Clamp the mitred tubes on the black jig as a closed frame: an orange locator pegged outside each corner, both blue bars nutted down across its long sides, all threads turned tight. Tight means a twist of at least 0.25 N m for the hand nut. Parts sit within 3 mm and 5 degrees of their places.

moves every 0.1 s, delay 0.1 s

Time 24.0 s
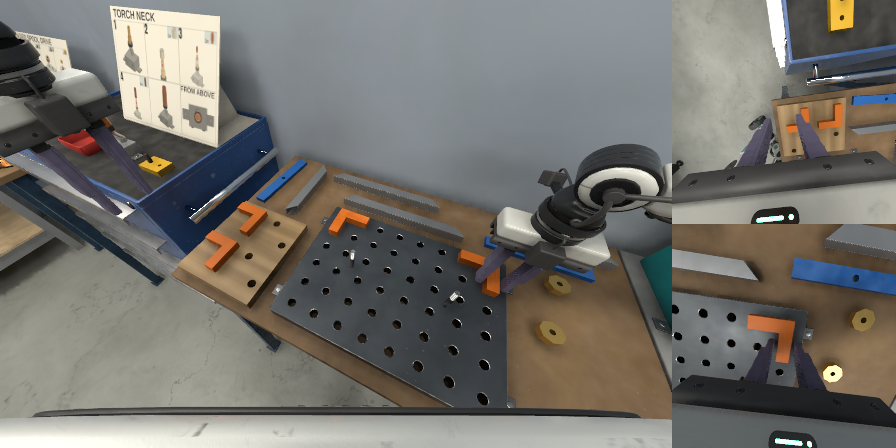C550 R576608304500600500590500456036e629526252 L409567322500600500544500590044e369507259 E500550

R500497500 L502502501
R500489500 L505507503
R499478500500506500509 L512515505
R498467500500517500500 L519524508
R497460500500529500500 L525532512
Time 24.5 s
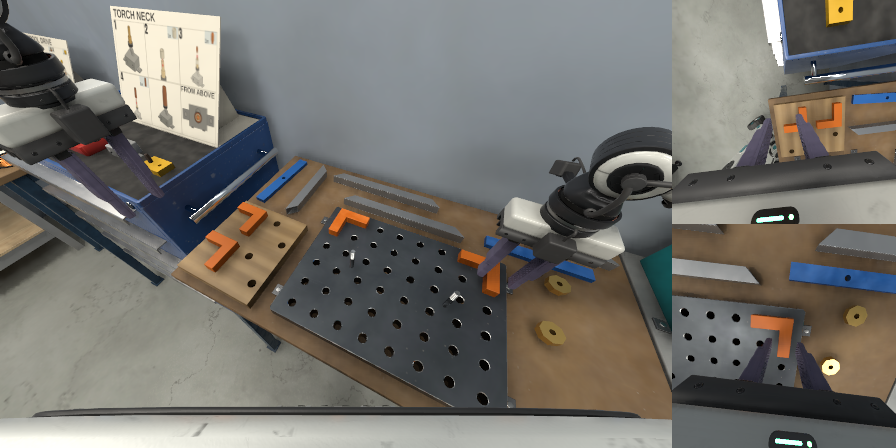C550 R576599304500600501584500446045e630524251 L414573325500600500544500590044e371507263 E500550

R495459500499538500500 L529537514500501500500
R494460500499543500500 L527539513e515501525
R494461500499544500500 L521538510e512506521
R494462499500542501500 L513531506e504515514
R494463499500539501500 L506522502e499515507
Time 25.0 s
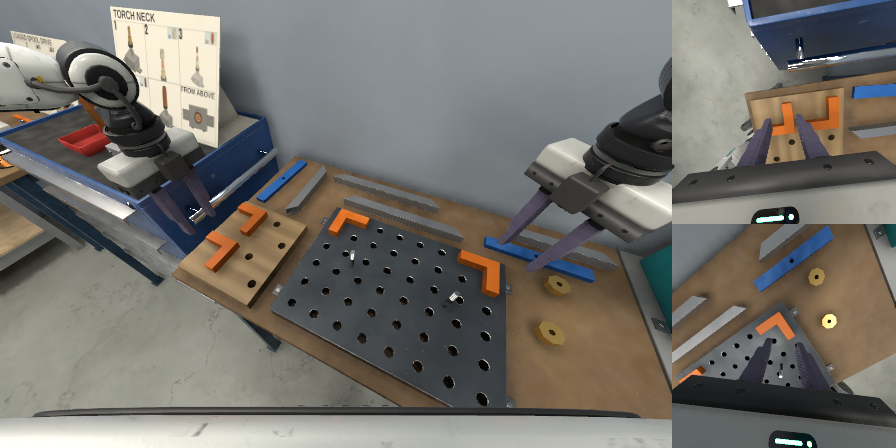C550 R573577304500600501523500403045e628517252 L426593330500600499544501590044e378511275 E500550

R495468500499530500500 L502512501
R497477500499519500500
R499488500500510500500
hold
R500499500
